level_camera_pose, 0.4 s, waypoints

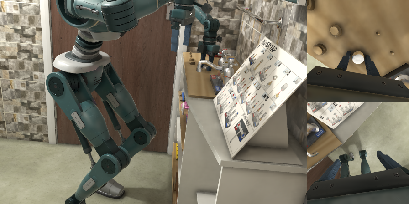R 110 235 1094, 0 100 0, -42 0 -91, 110. L 295 438 1549, 0 100 -1, 52 -1 -86, 44. Base. Camera 1204, 3 38 92, 100 -7 0
R528559523500600500458500409110 L574609637500600499552499414044 B500500500

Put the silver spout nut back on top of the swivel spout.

L574609637500600499552499414021
